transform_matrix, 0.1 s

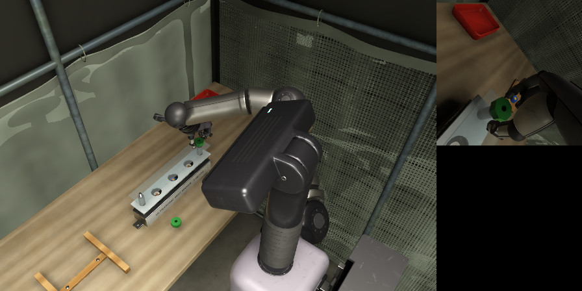R 494 -290 129, 0 1 -100, 0 -100 -1, 27, tips 13 12 104, 12 67 105, 5 37 62, -8 34 55. Base. Camera -95 355 977, 44 -55 -71, -79 -62 -1
matrix: 1.000 0.003 0.001 0.494 0.003 -1.000 0.008 -0.290 0.001 -0.008 -1.000 0.129; gripper: 0.027; thumb: 0.013 0.012 0.104; index: 0.012 0.067 0.105; middle: 0.005 0.037 0.062; ring: -0.008 0.034 0.055
base: 0.000 0.000 0.000

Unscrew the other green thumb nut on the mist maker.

matrix: 0.831 -0.557 -0.004 0.494 -0.557 -0.831 0.004 -0.290 -0.006 -0.002 -1.000 0.129; gripper: 0.028; index: 0.012 0.066 0.105; ring: -0.008 0.034 0.056
